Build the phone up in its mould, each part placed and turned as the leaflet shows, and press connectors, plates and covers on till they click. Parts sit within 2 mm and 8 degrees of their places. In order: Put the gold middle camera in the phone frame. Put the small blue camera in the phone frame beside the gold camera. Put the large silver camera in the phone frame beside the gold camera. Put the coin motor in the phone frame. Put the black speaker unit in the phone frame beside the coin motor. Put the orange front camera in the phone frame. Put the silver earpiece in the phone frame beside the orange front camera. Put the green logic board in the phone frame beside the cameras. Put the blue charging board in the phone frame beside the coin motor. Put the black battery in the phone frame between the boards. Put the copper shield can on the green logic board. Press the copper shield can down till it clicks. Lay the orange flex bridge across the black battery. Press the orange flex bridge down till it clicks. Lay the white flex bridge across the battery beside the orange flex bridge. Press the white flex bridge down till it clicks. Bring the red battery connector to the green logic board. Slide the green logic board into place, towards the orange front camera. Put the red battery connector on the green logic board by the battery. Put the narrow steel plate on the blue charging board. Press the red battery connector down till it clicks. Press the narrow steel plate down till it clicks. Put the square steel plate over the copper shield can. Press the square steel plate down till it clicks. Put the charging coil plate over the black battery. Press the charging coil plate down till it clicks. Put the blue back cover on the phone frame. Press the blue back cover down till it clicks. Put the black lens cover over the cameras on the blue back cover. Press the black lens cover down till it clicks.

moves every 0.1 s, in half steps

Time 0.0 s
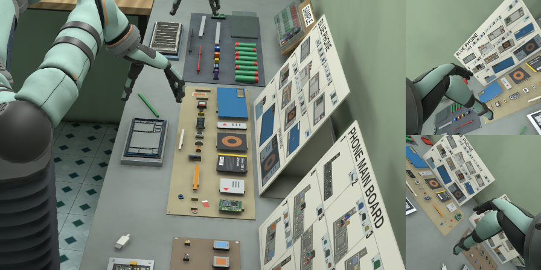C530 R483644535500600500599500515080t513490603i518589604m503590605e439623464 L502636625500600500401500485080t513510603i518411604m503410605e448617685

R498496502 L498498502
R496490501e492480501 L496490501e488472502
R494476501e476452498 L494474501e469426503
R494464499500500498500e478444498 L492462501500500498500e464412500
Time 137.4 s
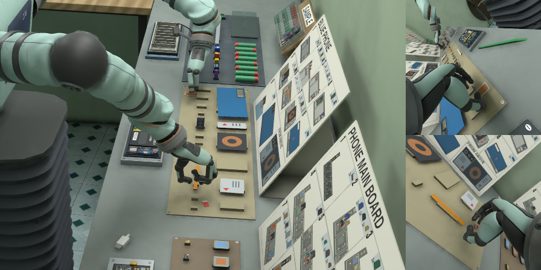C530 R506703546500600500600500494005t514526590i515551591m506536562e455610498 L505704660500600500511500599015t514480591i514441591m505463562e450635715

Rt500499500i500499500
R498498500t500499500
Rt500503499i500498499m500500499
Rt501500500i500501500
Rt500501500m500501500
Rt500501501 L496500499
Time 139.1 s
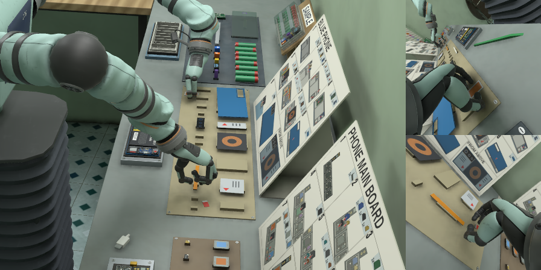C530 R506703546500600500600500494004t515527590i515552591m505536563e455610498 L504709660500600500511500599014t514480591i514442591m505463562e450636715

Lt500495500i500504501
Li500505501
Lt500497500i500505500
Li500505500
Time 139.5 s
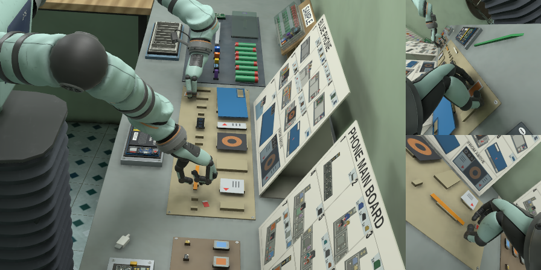C530 R506703546500600500600500494004t515527590i515552591m505536563e455610498 L504709660500600500511500599008t514476591i515446592m505464562e450636715

Lt500501499i500502499
Lt500498498i501504498m500500498
Lm500500497
Lt501495498i501504499
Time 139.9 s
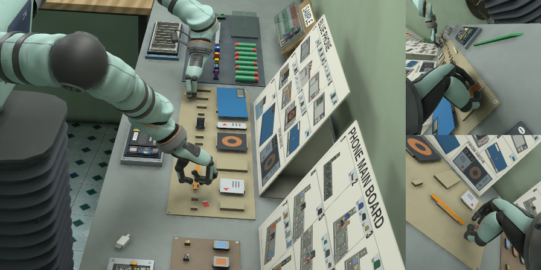C530 R506703546499600500600501494004t515527590i515552591m505536563e455610498 L504709660500600500511500599009t515476590i515446591m505464560e450636715

Lm500500497
hold
Lm500500497
hold
hold
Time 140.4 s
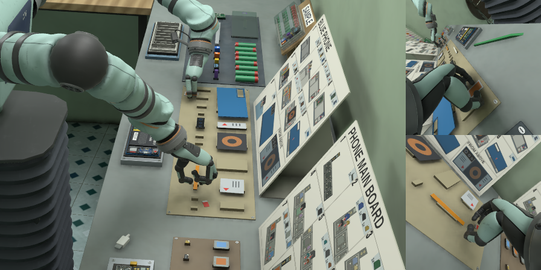C530 R506703546500600500600500494004t515527590i515552591m505536563e455610498 L504709660500600500511500599009t515476590i515446591m505463556e450636715

L498496500m500500498
L498490500
L496480499
L495474495m500499498
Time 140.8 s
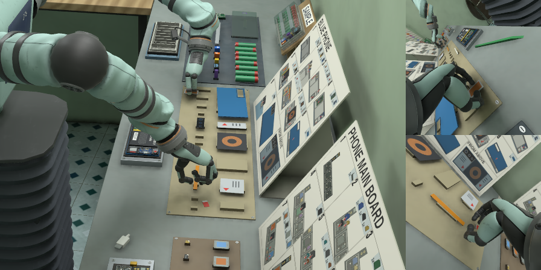C530 R507703546499600500600501494004t515527590i515552591m505536563e455610497 L503707660500600500511500599008t515476590i515446592m505463554e450635715

L489478482
L479484464
L468484446500498502500
L458484431500496502500
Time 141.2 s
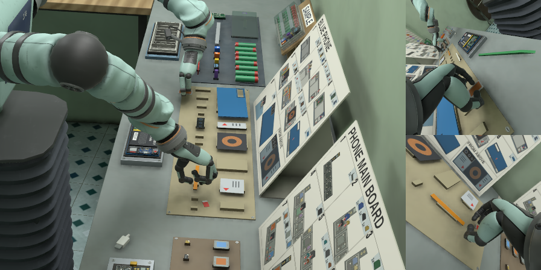C530 R506703546499600500600501494004t515527590i515552591m505536563e455610497 L498703651499600501509499600009t515476590i515446592m505462553e450633715

L452484419e517486484
L451486415500498500500
L451488415500496500500
L449492415498496500500
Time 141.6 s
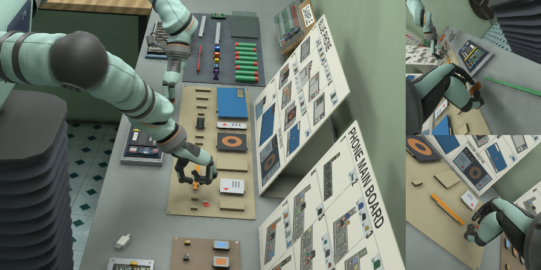C530 R506703546500600500600500494004t515527590i515552591m505536563e455610498 L488701632500600501507499600009t515476590i515446592m505462553e454630711

L449494415498498500500
L450496417500498500500e539490456
L455496424500496500500e538490453
L462498435e534492455
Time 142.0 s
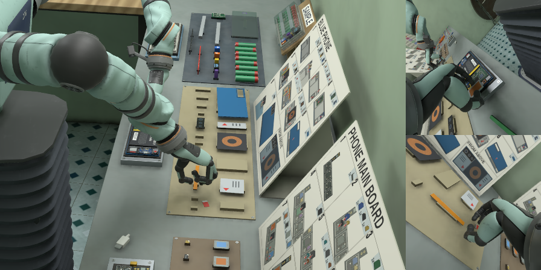C530 R507703546499600500600501494004t515527590i515552591m505536563e455610498 L478701615500600501505499600009t515476590i515446592m505462553e461628703

L471500455
L480502473
L490500488
L496498497498500500500
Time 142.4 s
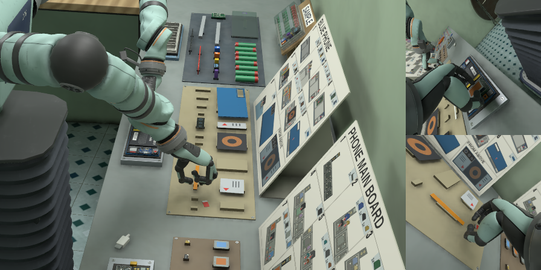C530 R506703546499600500600500494004t515527590i515552591m505536563e455610498 L475702609500600501504499600009t515476590i515446592m505462553e465627697

hold
hold
Lt500497499i501506497
hold
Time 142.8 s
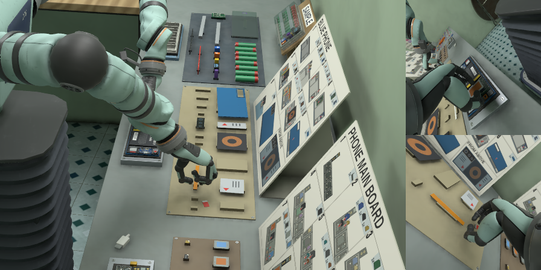C530 R506703546500600500600500494004t515527590i515552591m505536563e455610498 L475702609500600500504500600009t515476590i515446592m505462553e465628697

L498498502
hold
L498498502
hold
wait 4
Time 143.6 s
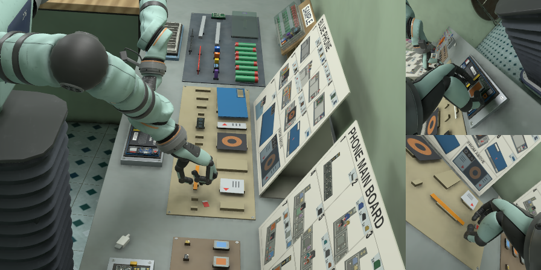C530 R506703546500600500600500494004t515527590i515552591m505536563e455610498 L475702610500600500504500600009t515477591i515447591m505462553e465628698

R499504506 L498502500502498500500
R498510512 L498508498
R498510512 L498510498502498502500
R499508508502500498500 L498506500
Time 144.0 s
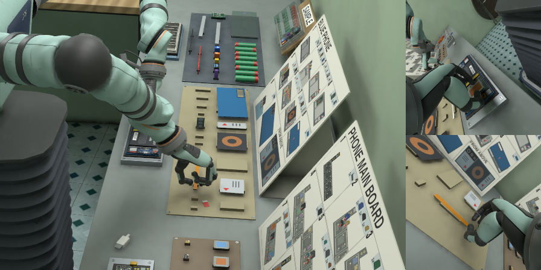C530 R507705548499600500600501494004t515527590i515552591m505536563e457612499 L475704609498600501503499600009t515477591i515447591m505462553e466629697

R497510506 L498502500
R498510502 L496500499
R498508500
R498504500
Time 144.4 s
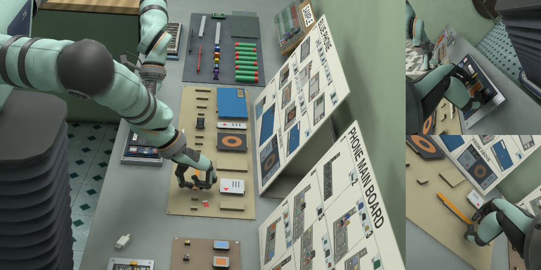C530 R507708549500600501600500494004t515527590i515552591m505536563e458614499 L475704609498600502503498600009t515477591i515447591m505462553e466629696

hold
hold
Rt500502500i500498500 Li500503499
Rt500504500i500495500 Lt500499500i500501500
Rt500504500 Lt500501500i500499500
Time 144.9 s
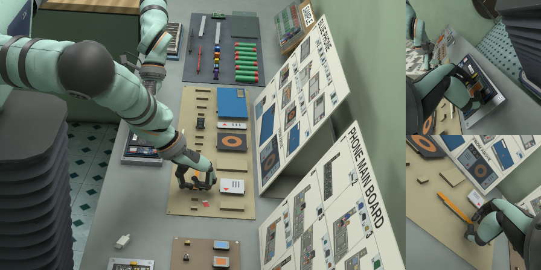C530 R507708549500600501600500494001t515529591i515550592m505536562e458614499 L475704609498600502503498600009t515476591i515447592m505462553e466629696

Rt500504500i501495500 Lt500502500
Rt500503500i501495500 Lt500503500i500497500
Rt500499499i500499499 Lt499502500i499497500m500501504
Rt500502497i500497497m500500499 Li499497500m500500505
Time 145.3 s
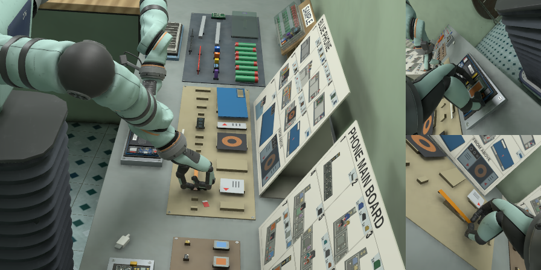C530 R507708549500600501600500494000t515530591i516547593m505536562e458614499 L475704609498600502503498600013t515479591i515444591m505463554e466629696

Rt501505496i501495496m500500497 Lt499500500m500500506
Lm500500505
Rt501506497m500500497 Lm500501504
Ri501494497m500500497 Lm500500503
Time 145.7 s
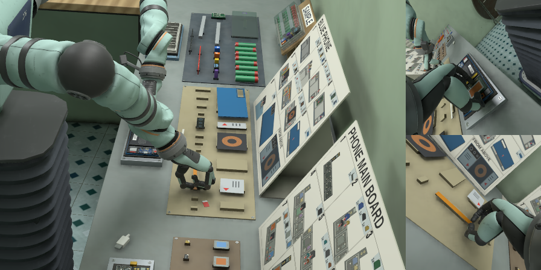C530 R507708548500600501600500494000t515530590i516547591m505536560e458614499 L475704609498600502503498600013t514479591i514443591m505463560e466629696

hold
Rm500500497 Lm500500501
hold
L498494500
Rm500500498 L498490502
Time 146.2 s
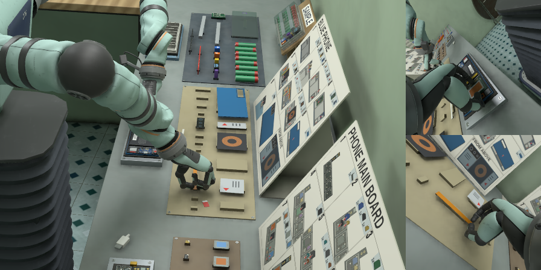C530 R507708549500600501600500494000t515530590i516546591m505536556e458614499 L475704609498600502503498600013t514479591i514443591m505464562e466629696

L498486502505500497500
L498486500509500495500
Rm500501499 L498490500
hold
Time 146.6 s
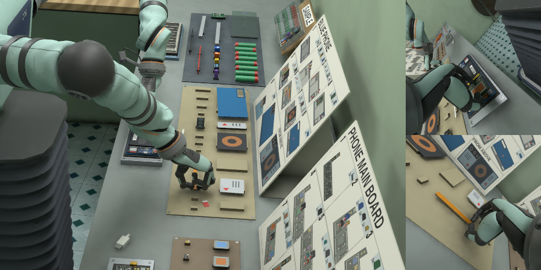C530 R507708548500600501600500494000t515530590i516546591m505537554e458614499 L475702609500600505503495600013t514479591i514443591m505464562e466626695

hold
hold
hold
hold
hold
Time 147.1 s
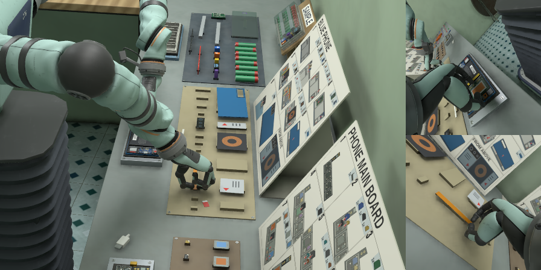C530 R507708549500600501600500494000t515530590i516546591m505537553e458614499 L475702610500600505503495600013t514479591i514443591m505464562e466626695

L499500518510500502500
L501504533518502501500
L500504522512502500500
L499504508
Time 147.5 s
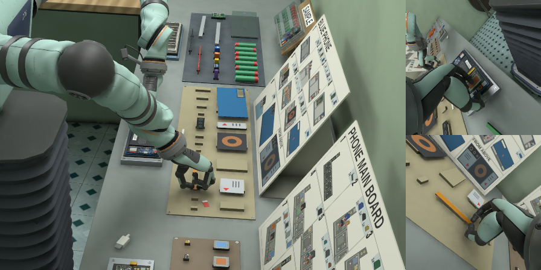C530 R507708549500600501600500494000t515530590i516546591m505537553e458614499 L476703614500599514504486599013t514479591i514443591m505464562e466624696

L498502502
L498502500
hold
hold
L500500500
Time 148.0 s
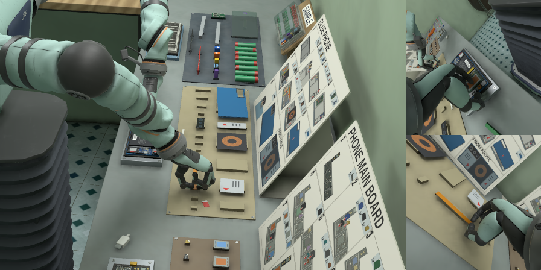C530 R507708548500600501600500494000t515530590i516546591m505537553e458614499 L476704614500599514504486599013t514479591i514443591m505464562e466625695

hold
L498502502
L498504502i499499502
hold
L498506502i499498502
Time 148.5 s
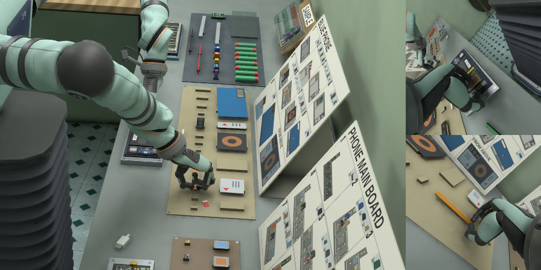C530 R507708548500600501600500494000t515530590i516546591m505537553e458615499 L476704614500599513504487599013t514479591i514444591m505464562e466625695

hold
L500508502
L500510502i499497503
L500510502i499496503
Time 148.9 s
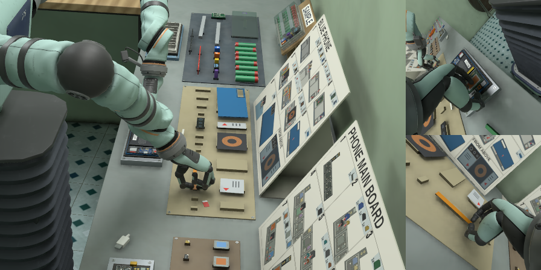C530 R507708548500600501600500494000t515530590i516546591m505537553e458615499 L476704614500599513504487599012t514479591i515445590m505464562e466626695

L499510504
Li499495504
hold
Li498494505
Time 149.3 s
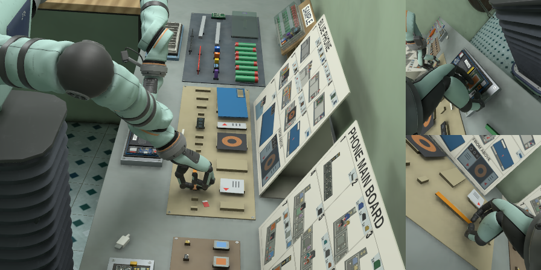C530 R507708548500600501600500494000t515530590i516546591m505537553e458615499 L476704614500599513504487599012t514479591i515444590m505464562e466626695

hold
L499506504i498493505
L499504504
L500502502
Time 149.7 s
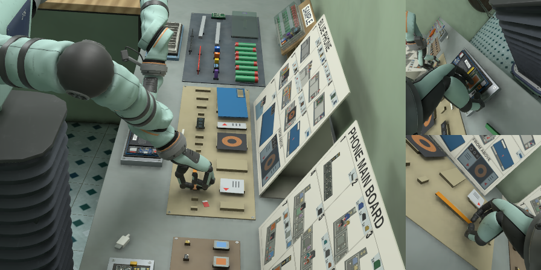C530 R507708549500600501600500494000t515530590i516546591m505537553e458615499 L476704614500599513504487599013t514479591i514444592m505464562e466626696

L500500502i498493504
L498500500
L498500498
Li499494502
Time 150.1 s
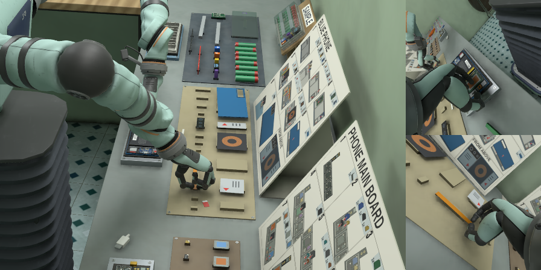C530 R507708549500600501600500494000t515530590i516546591m505537553e458615499 L476704614500599513504487599013t514479591i514443593m505464562e466625695

L498500498
L498496498
L498492498i499495501
L498488498
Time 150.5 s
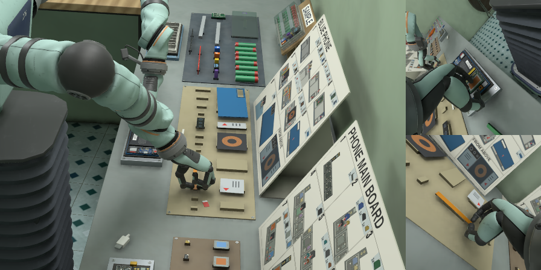C530 R507708549500600501600500494000t515530590i516546591m505537553e458615499 L476703614499599514504486599016t514479591i513438594m505464562e466624695

L498484500i500501499
Li501504498
Li501505498
hold
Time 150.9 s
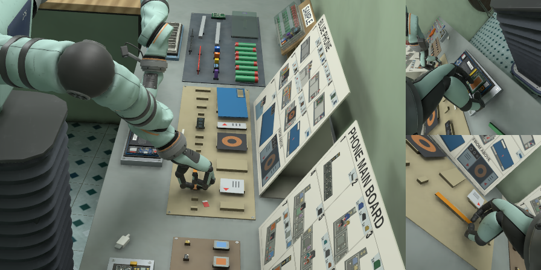C530 R507708548500600501600500494000t515530590i516546591m505537553e458614499 L476701614500599514504486599014t514479591i514442592m505464562e466623695

hold
hold
hold
hold
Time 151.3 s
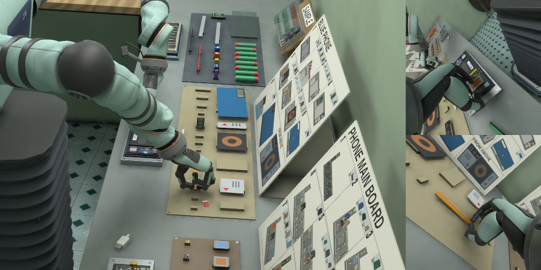C530 R507708548500600501600500494000t515530590i516546591m505537553e458614499 L476701614500599514504486599013t514479591i514442592m505464562e466623695

L498490500
L498484500
L498486500
hold
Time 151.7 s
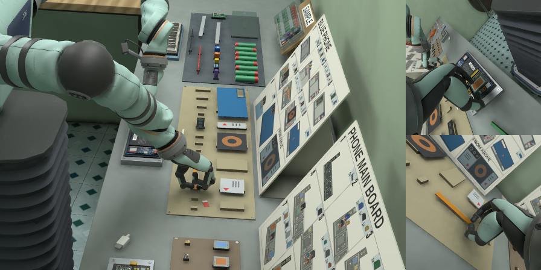C530 R507708549500600501600500494000t515530590i516546591m505537553e458614499 L476699614500599514504486599013t514479591i514442592m505464562e465622696

hold
hold
Lt499505500i499495500
Lt498510500i499489500
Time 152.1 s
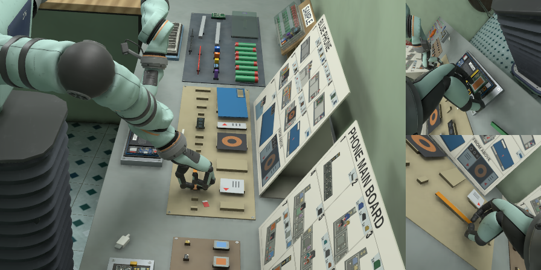C530 R507708549500600501600500494000t515530590i516546591m505537553e458614499 L476699614500599514504486599015t514480591i514441592m505464562e465622696

Lt499515505i499485505
Lt499516510i499483511
Lt500516512i499483512
Lt501516507i500487506
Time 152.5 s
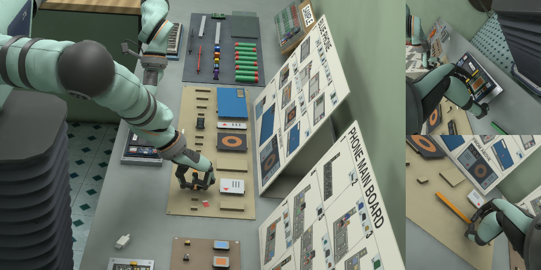C530 R507708549500600501600500494000t515530590i516546591m505537553e458614499 L476699614500599514504486599049t512501603i512416604m505464562e465622696

Lt501512503i501492501
Lt500506500
hold
hold
L503492505
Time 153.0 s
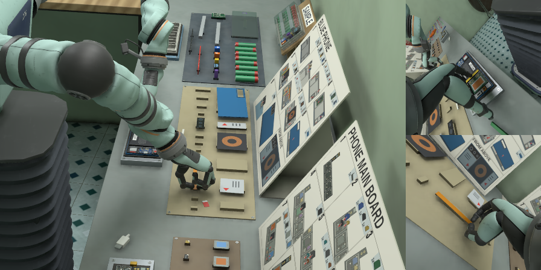C530 R507708549500600501600500494000t515530590i516546591m505537553e458614499 L476699614500599514504486599060t513510603i513411604m505464562e465622696

L509486508498500498500
L507492505
L502506502498500500500t500501500
L498510502
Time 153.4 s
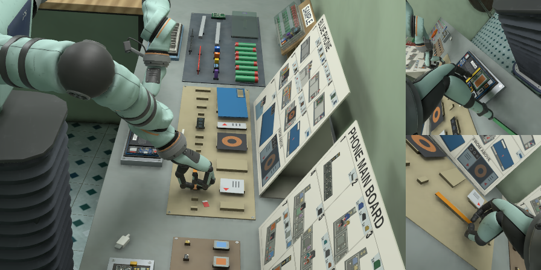C530 R507708549500600501600500494000t515530590i516546591m505537553e458614499 L478698615501599513504487599060t513510603i513411604m505464562e465622697

L498508500
hold
L496500497
L497498495
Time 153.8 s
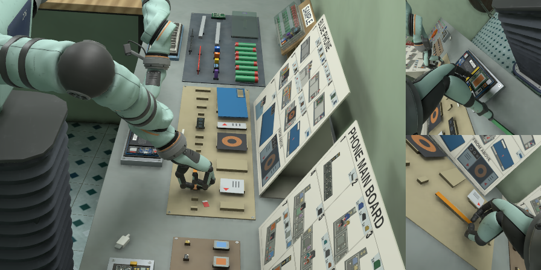C530 R507708549500600501600500494000t515530590i516546591m505537553e458614499 L478700615500599512504488599061t513511603i513411604m505464562e465623697

Rt502506498m500501499
L499498496
L499498496
L496498497
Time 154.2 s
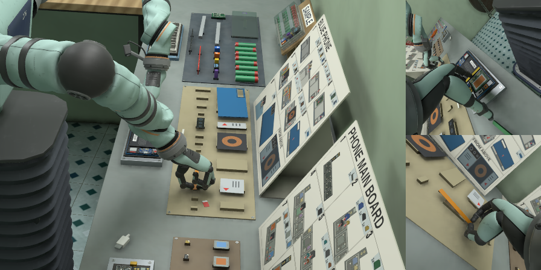C530 R507708548500600501600500494000t516530591i516546591m505538553e458614499 L478700614500599512504488599061t513511603i513411604m505464562e465623696

hold
L498494500
L498490500
L498486500
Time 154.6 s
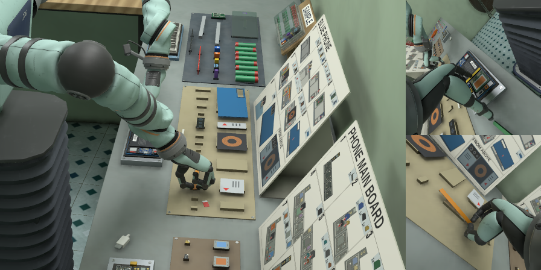C530 R507708549500600501600500494000t516530591i516546591m505538553e458614499 L478699614500599512504488599061t513511603i513411604m505464562e465623696

L498484500
L502486500
L508488499
L516488499
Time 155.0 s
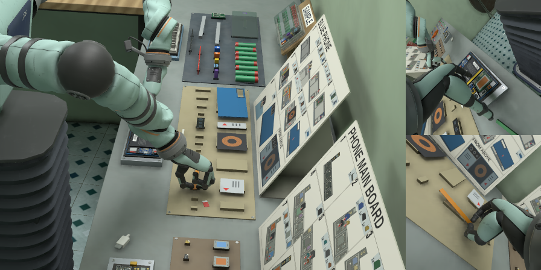C530 R507708548500600501600500494000t516530591i516546591m505538553e458614499 L479697613500599512504488599061t513511603i513411604m505464562e465622696

L524488500
Rt501507496i501496498 L520490499
L512492500
L506494501
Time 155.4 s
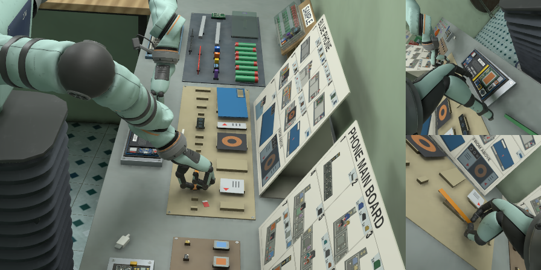C530 R507708548500600501600500494000t516530591i516546591m505538553e458614499 L483695613500599512504488599061t513511603i513411604m505464562e466622695

L500496500
hold
hold
hold
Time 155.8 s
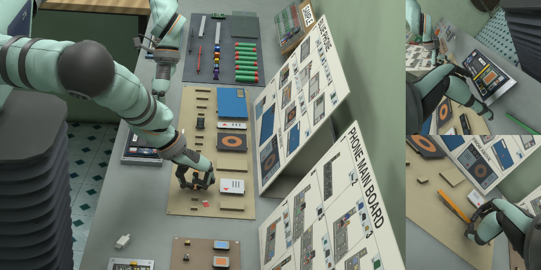C530 R507708548500600501600500494000t516530591i516546592m505538553e458614499 L484695613500599512504488599061t513511603i513411604m505464562e466622695

hold
hold
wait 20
L504494486498500500500e509498483
L511492469496500499500
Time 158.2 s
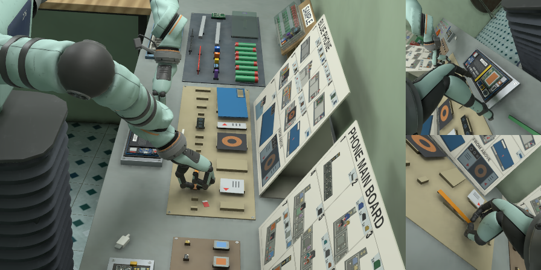C530 R507708549500600501600500494000t516530591i516546592m505538553e458614499 L485694611500599511504489599061t513511603i513411604m505464562e466621694

L518494448492500499500
L523498433488500500500
L526504429488500500500
L525512435490500500500
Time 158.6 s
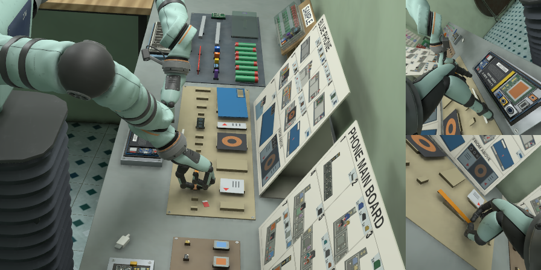C530 R507708548500600501600500494000t516530591i516546592m505538553e458614499 L490695597499600504504496600061t513511603i513411604m505464562e471626685

L518512450492500499500
L511510469492500497500
L505504485
hold
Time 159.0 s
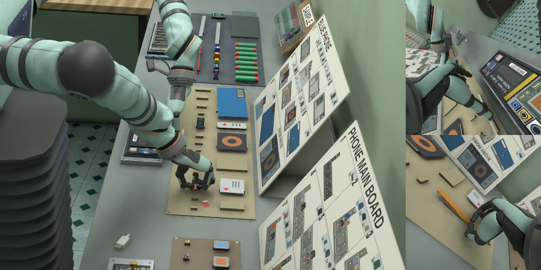C530 R507708548500600501600500494000t516530591i516546592m505538553e458614499 L493698590500600500504500600061t513511603i513411604m505464562e474630679

L498498502500500500500
hold
hold
hold
